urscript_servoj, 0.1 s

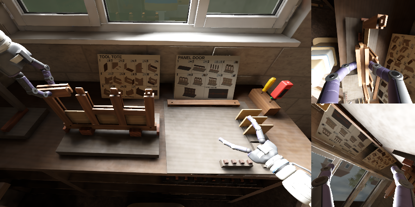R joints 35 73 -108 112 60 -4 -67, 401 -341 190, 92 34 -18, -39 76 -52, 126, tips 0 -75 146, 0 74 147. L joints 138 45 -123 97 -77 28 -37, 432 346 394, 20 -11 -97, 98 8 19, 19, tips 0 17 145, 0 -19 146. Torso joints 616. Base. Head 0 46. Camera 96 0 667, 70 0 -72, 0 -100 0
servoj([0.6024, 1.2665, -1.8905, 1.9512, 1.0393, -0.0630, -1.1674]) # right
rq_move(0) # right
set_thumb([0.000, -0.075, 0.146]) # right
set_index([0.000, 0.074, 0.147]) # right
servoj([2.4094, 0.7936, -2.1393, 1.6906, -1.3402, 0.4823, -0.6495]) # left
rq_move(216) # left
set_thumb([0.000, 0.017, 0.145]) # left
set_index([0.000, -0.019, 0.146]) # left
set_torso([0.616])
set_base([0.000, 0.000, 0.0000])
set_head([-0.0016, 0.7996])

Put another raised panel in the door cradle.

servoj([0.5845, 1.3070, -1.8551, 1.8616, 1.0185, -0.1267, -0.8691]) # right
set_index([0.000, 0.074, 0.146]) # right
servoj([2.4083, 0.7279, -2.2434, 1.4662, -1.3169, 0.5435, -0.9229]) # left
rq_move(245) # left
set_thumb([0.000, -0.013, 0.128]) # left
set_index([0.000, 0.027, 0.116]) # left
set_torso([0.618])
